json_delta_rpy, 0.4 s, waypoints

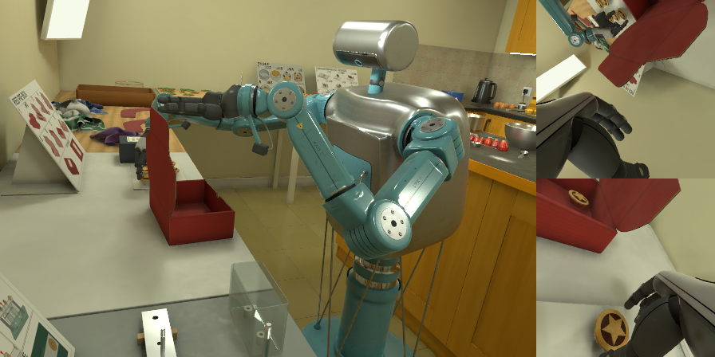R 675 -325 44, 0 0 -100, 64 77 0, 45, tips 15 6 124, 15 88 125, 6 43 74. L 680 152 330, 100 6 0, -6 99 14, 45, tips 15 -17 124, 21 -77 125, 4 -77 125. Base. Camera 784 923 458, -36 -88 -31, -93 35 10

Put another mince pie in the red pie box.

{"right": {"position": {"x": 0.2, "y": -0.6, "z": -16.2}, "rotation": {"roll": 0.0, "pitch": -0.1, "yaw": -0.1}, "grip": 0.46, "thumb": {"thumb_x": 0.0, "thumb_y": 2.0, "thumb_z": 0.0}, "index": {"index_x": 0.0, "index_y": -2.0, "index_z": 0.0}, "middle": {"middle_x": 0.0, "middle_y": 0.0, "middle_z": 0.1}}, "left": {"position": {"x": -0.1, "y": 0.1, "z": -0.1}, "thumb": {"thumb_x": 0.1, "thumb_y": 0.3, "thumb_z": 0.0}, "index": {"index_x": -0.3, "index_y": -0.1, "index_z": 0.0}, "middle": {"middle_x": 0.0, "middle_y": -0.1, "middle_z": 0.0}}, "base": {"forward": 0.0, "left": 0.1, "turn_left": 0.0}}
